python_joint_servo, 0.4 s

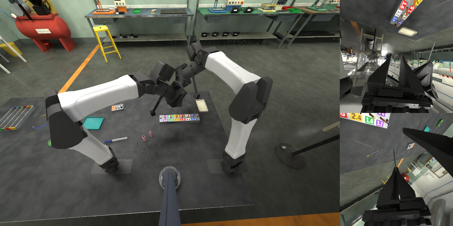R joints 24 20 69 60 54 3, 405 -30 219, 14 72 -68, -58 62 53, 2. L joints 50 0 97 33 77 -15, 312 -46 210, 30 -71 -63, 94 34 6, 26. Head 0 52. Camera -85 0 638, 62 0 -79, 0 -100 0
right.servo_j([0.426, 0.344, 1.200, 1.039, 0.934, 0.048])
right.gripper.move(0.002)
left.servo_j([0.880, -0.003, 1.694, 0.584, 1.349, -0.265])
left.gripper.move(0.026)
head.move(-0.001, 0.908)

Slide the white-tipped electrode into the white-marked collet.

right.servo_j([0.443, 0.221, 1.393, 1.038, 1.057, -0.221])
right.gripper.move(0.000)
left.servo_j([1.078, 0.152, 1.539, 0.754, 1.404, -0.223])
head.move(-0.001, 0.906)
